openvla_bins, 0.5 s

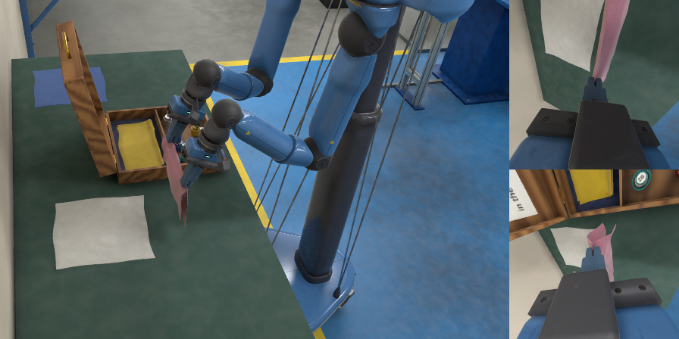R -237 -91 1580, -49 74 45, 82 21 54, 2. L -178 31 1444, -49 74 46, 82 21 54, 2. Base. Camera 1162, 11 -76 -64

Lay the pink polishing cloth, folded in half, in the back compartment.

86 107 145 128 127 128 0 87 106 145 128 126 129 0 128 128 128
